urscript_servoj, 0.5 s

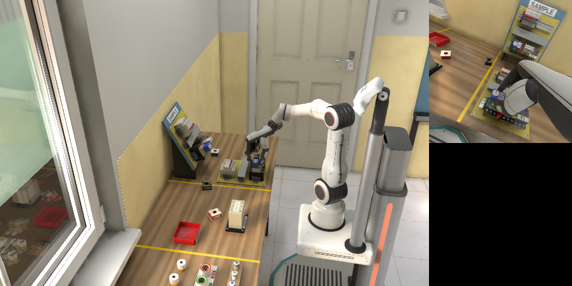R joints 52 -5 121 25 73 -89, 433 -208 110, -1 31 -95, 100 3 -1, 12, tips 22 42 176, 23 86 177, 10 64 89, -15 61 79, -31 60 72. Torso joints 329. Camera 184 1550 1215, 22 -84 -49, -97 -24 -3
servoj([0.9060, -0.0896, 2.1066, 0.4372, 1.2706, -1.5546])
rq_move(233)
set_thumb([0.022, 0.042, 0.176])
set_index([0.023, 0.086, 0.177])
set_middle([0.010, 0.064, 0.089])
set_ring([-0.015, 0.061, 0.079])
set_little([-0.031, 0.060, 0.072])
set_torso([0.329])

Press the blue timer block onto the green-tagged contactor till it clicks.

servoj([0.9048, -0.0931, 2.1124, 0.4426, 1.2627, -1.5481])
rq_move(224)
set_thumb([0.023, 0.038, 0.177])
set_index([0.022, 0.090, 0.178])
set_middle([0.009, 0.064, 0.089])
